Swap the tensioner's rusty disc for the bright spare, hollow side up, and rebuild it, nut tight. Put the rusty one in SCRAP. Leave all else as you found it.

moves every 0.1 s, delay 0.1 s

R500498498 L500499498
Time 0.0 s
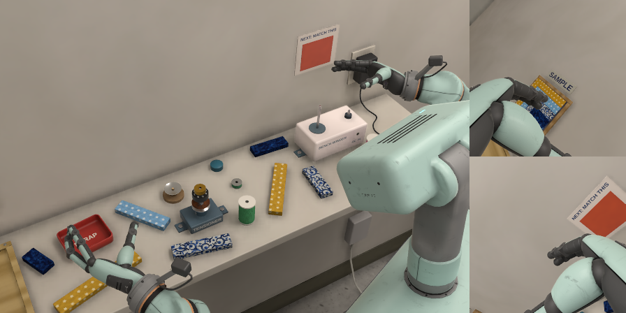C543 R559670495409485461459512591081t513490603i518589604m503590605e662703450 L445678398475490596595518527081t513510603i518411604m503411605e493749323

Rm500499500
Ri498500500m500484499
Ri496500500m500463488
Ri496500500m501452468
Ri497500500m502462462
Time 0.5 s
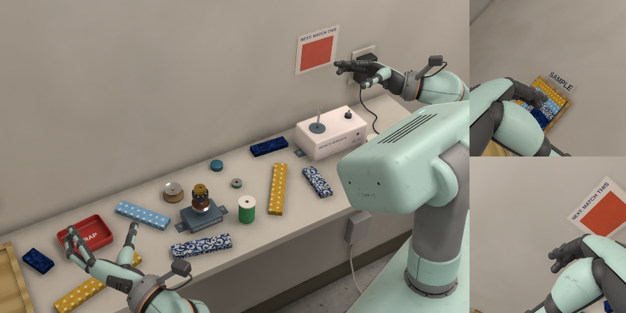C543 R559670495409485461459512591066t513490603i514589604m504547587e662703450 L445679398475490596595518527081t513510603i518411604m503411605e493749323

Rm502482471
hold
Rm500498494
Rm500499496
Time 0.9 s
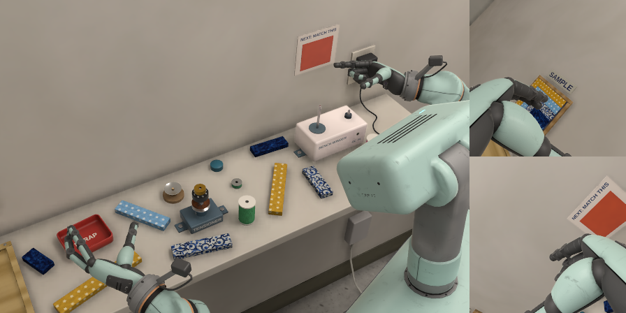C543 R559670495409485461459512591061t513490603i513589604m505537566e662703450 L445679398475490596595518527081t513510603i518411604m503411605e493749323

R500498499500500501500m500500497
R498495498497499503500
R495490498492498507500
R493484498486497511500
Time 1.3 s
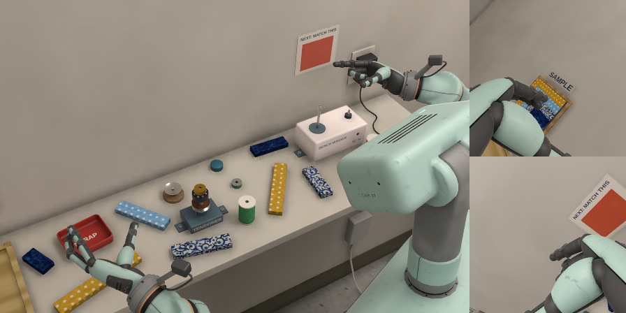C543 R558668495411478461457515589061t513489603i513589604m505537563e661704451 L445678398474490596595518527081t513510603i518411604m503411605e493749323

R491480498480496515500
R489476498475494519500e489503512
R488473500469492523500e486504514
R487472503463489525500
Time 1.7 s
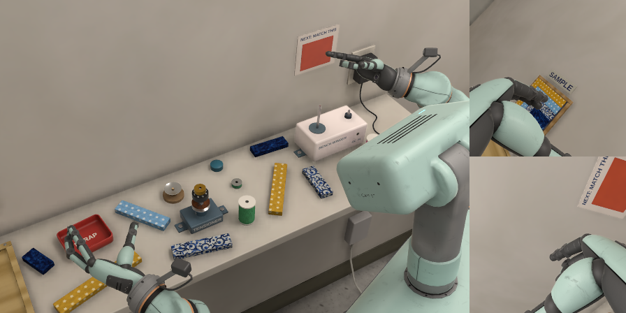C543 R553657496425441469443533575061t513489603i513589604m505537563e656706455 L445679398474490596595518527081t513510603i518411604m503411605e493749323

R486473505457486526500
R484476508452483527500
R481481511448481528500
R477488512443479527500
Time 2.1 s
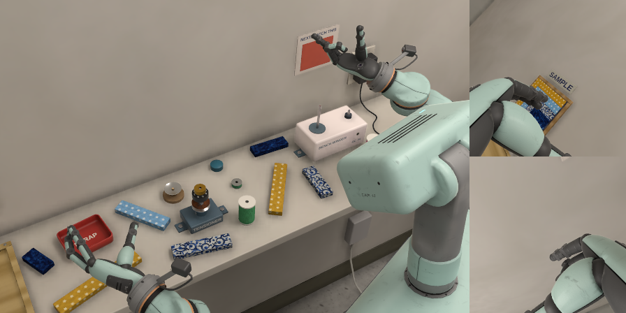C543 R547646501460409512413542527061t513489603i513589604m505537563e645708464 L445679398474490596595518527081t513510603i518411604m503411605e493749323

R472496510440476525500e471494523
R466505506437475523500e471491523
R461513501435476521500e469489522
R457520493434477518500e468487521
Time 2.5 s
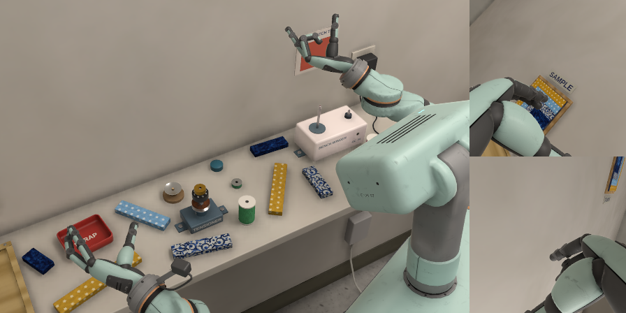C543 R530651507470451582407496463061t513489603i513589604m505537563e632706473 L445678398474490596594518527081t513510603i518411604m503411605e493749323

R454525485433479515500e466482521
R454528479432483511500e464478521
R457528471433487506500e463474519 L500498499
R462527463436491502500e464471516
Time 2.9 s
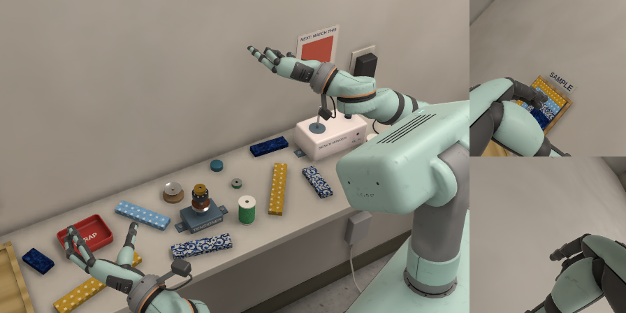C543 R512665498453525585418451470061t513489603i513589604m505537563e616698482 L445679398474490596595518527081t513510603i518411604m503411605e493749323

R470524457441497497500e466468514
R480520453447502493500e468466511
R490517454454506490500e471466507
R498513458461509488500e474467504
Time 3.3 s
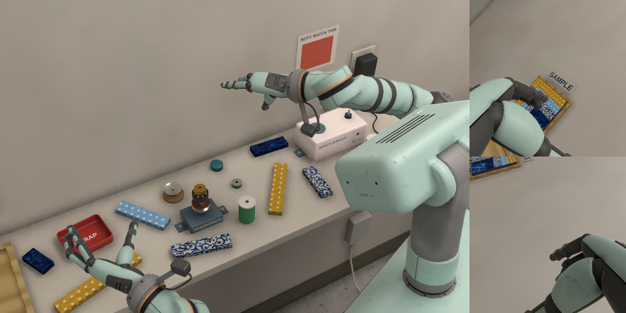C543 R503677478460582541414451514061t513489603i513589604m505537563e601684486 L445678398474490596595518527081t513510603i518411604m503411605e493749323

R504509463468512487500e475467501
R508506468474514486500
R511502473480515487500
R512500478486515489500
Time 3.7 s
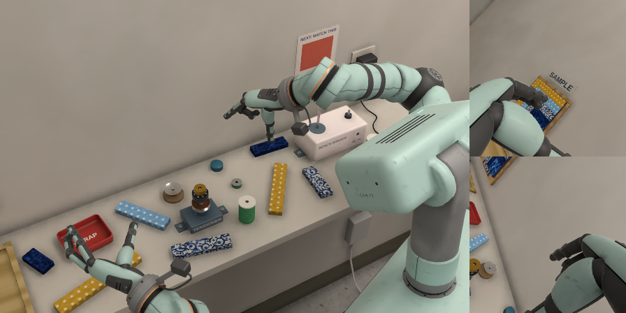C543 R507681463483598511414480546061t513489603i513589604m505537563e593669486 L445678398474490596595518527081t513510603i518411604m503411605e493749323

R512498483490514490500e488478497
R512496487492512492500e491483497
R510496491495510494500e494485497
R508496494497508495500e494488497
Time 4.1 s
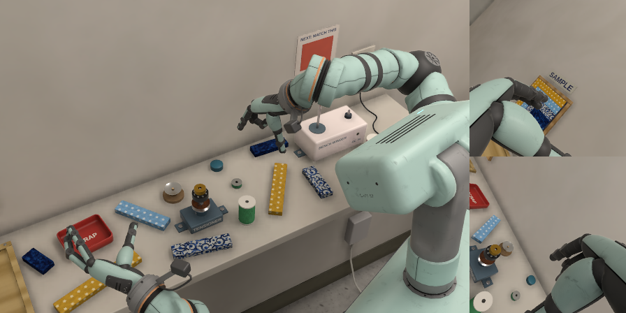C543 R512681458497600501423497563061t513489603i513589604m505537563e589660485 L445679397474490596595518527081t513510603i518411604m503411605e493749323

R505496495498505497500e496492498
R503498497499502498500e496499499
Re499500500
hold
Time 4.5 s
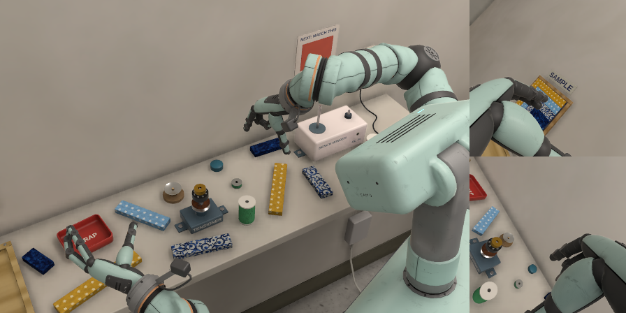C543 R514680457500600500426500567061t513489603i513589604m505537563e588658484 L445678397474490596595518527081t513510603i518411604m503411605e494749323

hold
hold
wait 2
R501497498
hold
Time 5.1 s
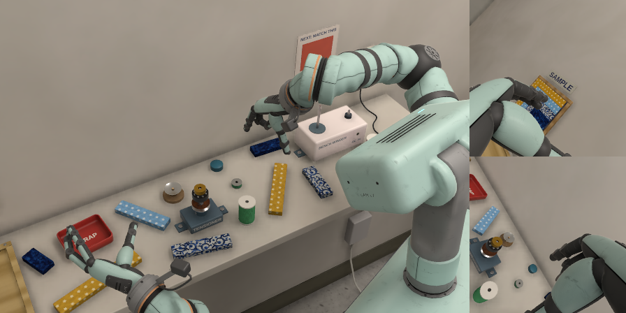C543 R514680456500600500426501567061t513489603i513589604m505537563e588658484 L445678398475490596595518527081t513510603i518411604m503411605e493749323

hold
hold
R496502499t500504501i499496501
R489507500t500510501i499491501
R480513501t500511501i500489501
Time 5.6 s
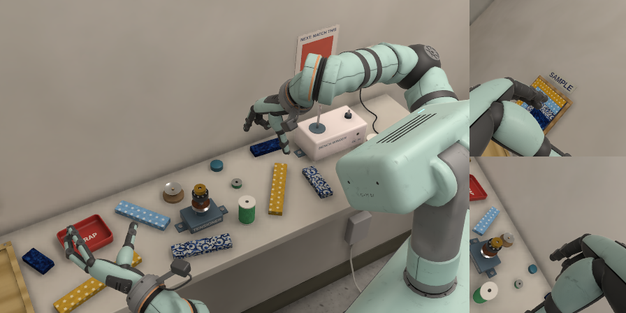C543 R512681456500600499426501567058t513491604i513587605m505537563e586659484 L445678398474490596595518527081t513510603i518411604m503411605e494749323

R473518502t500513500i500487500
R468522502t500512500i500488500
R465525502t500505500i500494500m500500499e469528495
R464526502501500501500t500519499i501481499m500500498e469531493
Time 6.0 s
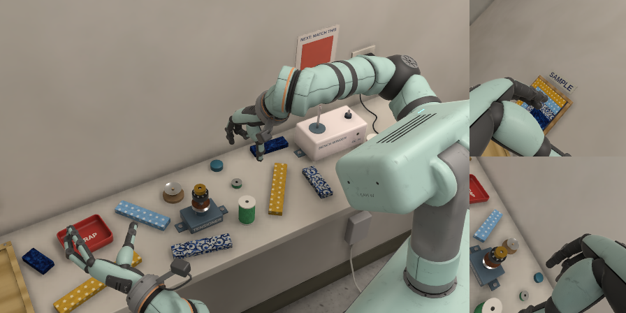C543 R500690458501600499426501567036t513506604i513571605m505537563e574668482 L445678398474490596595518527081t513510603i518411604m503411605e493749323

R464525502t500503500i500497500m500499500
R467523502t501517498i501484498m500500499
R471520502t500495500i500507500m500500501
R479515502
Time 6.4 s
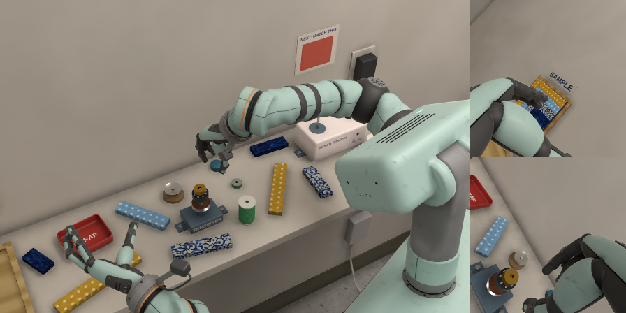C543 R484701459501600500426501567018t513517604i513560605m505536562e563678478 L445678398474490596595518527081t513510603i518411604m503411605e493749323

R487509501
R494503500
hold
hold
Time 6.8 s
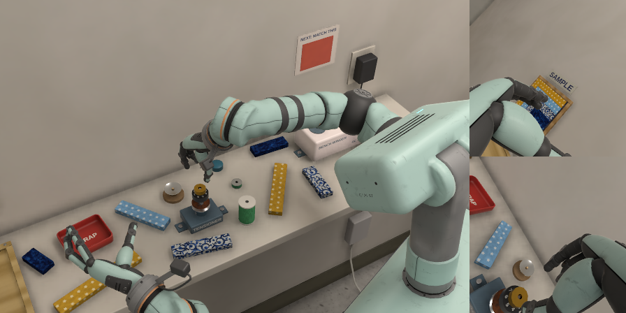C543 R479705459500600500426500567030t513510604i513568605m505537562e561680476 L445678397474490596595518527081t513510603i518411604m503411605e493749323

hold
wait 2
R501501499500503500500t500502500i500498500
R502504499500506500500t500512499i500490499m500500499
R502507500500510500500t500503500i500498500m499500500
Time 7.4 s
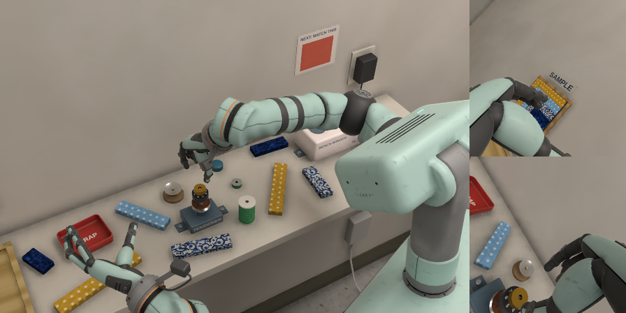C543 R479706459500600500428500569029t513511604i513568605m505537562e560680476 L445678397474490596595518527081t513510603i518411604m503411605e493749323

R502509500500512500500t500508499i500493499m500500499
R502509500500513500500t500498501i500501501m500500501
R502510500500514500500t500499500
R502512499500513500500
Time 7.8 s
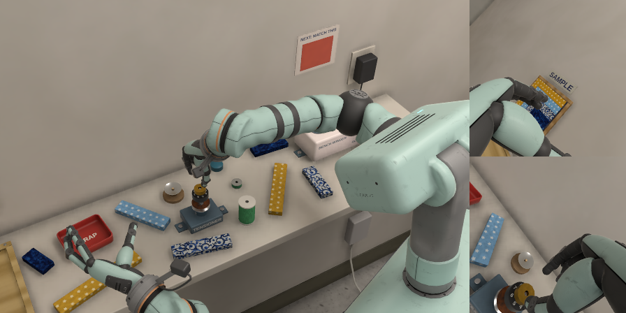C543 R479710459500600500442500581020t513517604i513562605m505537562e558679475 L445678397474490596595518527081t513510603i518411604m503411605e493749323

R502513499500511500500
R502514500500507500500
R502513499
R501507499
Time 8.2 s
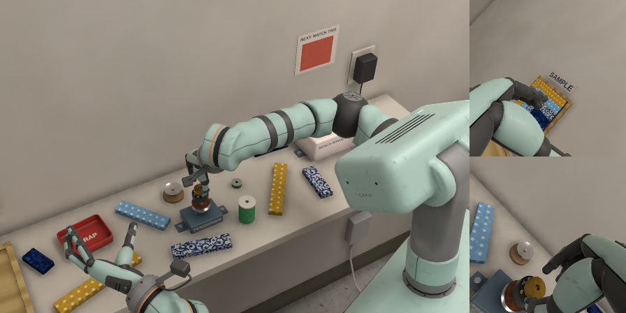C543 R480717459500600500453501589022t513515604i513564606m505537563e557681474 L445678397474490596595518527081t513510603i518411604m503411605e493749323

hold
hold
hold
Rt500505501i500494500
hold
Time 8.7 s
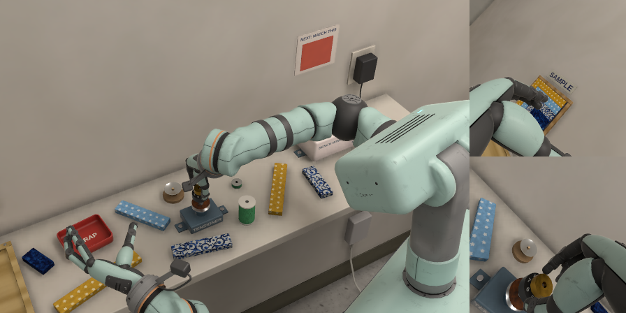C543 R479718459500600500453500588019t513517605i513561606m505537563e557681474 L445678397474490596595518527081t513510603i518411604m503411605e493749323

Rt500505500i500494500
Rt500506500i500494500
Rt500506500i500494500
Rt500505500i500499500
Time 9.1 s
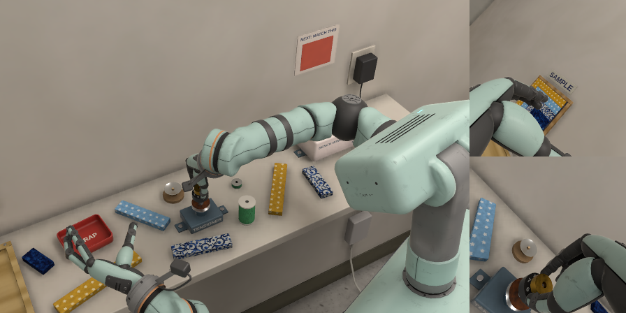C543 R479718459500600500453500588012t513522605i513557606m505537563e557681474 L445678397474490596595518527081t513510603i518411604m503411605e493749323

Rt500503499i500495499
Rt500508497i501489496m500500498
Rt501514495i502483494m500500497
Rt501516495i502482494
R502498499501495500500m500500497
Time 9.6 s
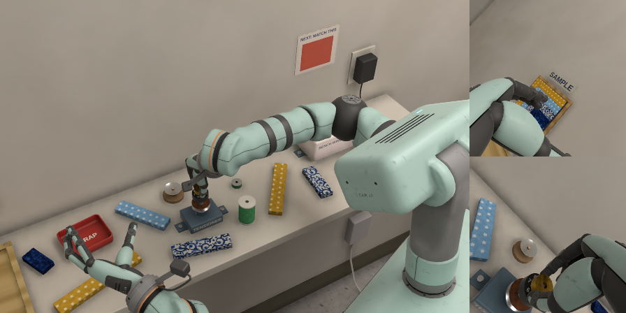C543 R479718459500600500453501588010t513524604i513555605m505537560e556681474 L445679397474490596595518527081t513510603i518411604m503411605e493749323

R502498499501487500500m500500497
R502498499500477501500e515518507
R502498500499468501500m500500497
R502498500500462500500
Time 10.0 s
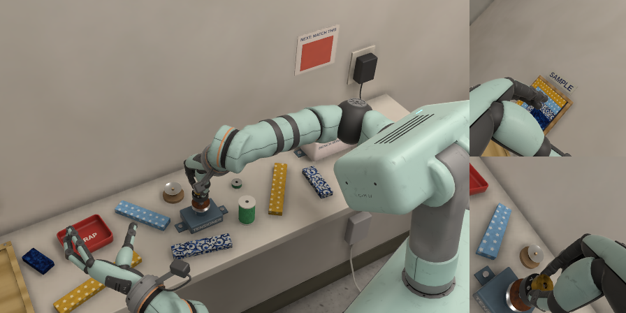C543 R479718459500600500428500569009t513524604i512555605m505537557e562687477 L445679397475490596595518527081t513510603i518411604m503411605e493749323

R502498500500459500500
R501498500500459500500m500500498
R501498500500460501500
R501498501500464501500
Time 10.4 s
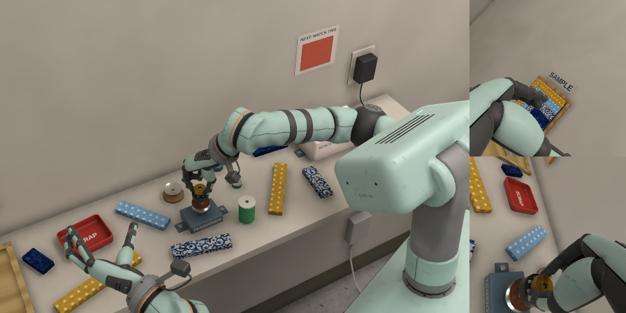C543 R480718459501600500401501515009t514524604i513554605m505537555e570693479 L445678397475490596595518527081t513510603i518411604m503411605e493749323

R500498501500472501500i503484495m500501498
R500498500500482500500
hold
Rt498516495
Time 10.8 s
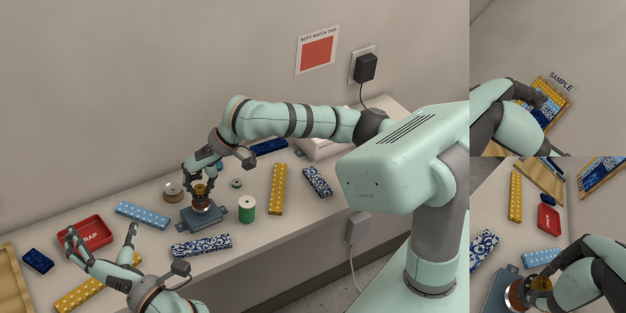C543 R480718459500600500401500486010t515523604i514553605m505538553e571694479 L445678397475490596595518527081t513510603i518411604m503411605e493749323

hold
hold
R500498500500493501500
R500498501500485501500
